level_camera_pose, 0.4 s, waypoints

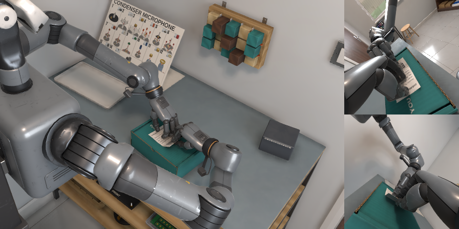R 78 952 926, -49 73 48, -52 -69 51, 0, tips 16 33 124, 24 48 124, 6 48 122, -13 49 120. L 28 966 978, 1 100 -1, -72 1 70, 21, tips 17 -28 123, 25 -66 124, 6 -64 124, -14 -67 121. Camera 1059, 5 67 74, 100 -7 0
R520738481451573548448431551000t500500500i500500500m500500500r500500500 L507742494501600499428501570021t500500500i500500500m500500500r500500500

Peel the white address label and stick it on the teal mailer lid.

R519738482451573548448431551020t501491499i501516501m500515501r499512500 L507743494500600499428501570025m500493502
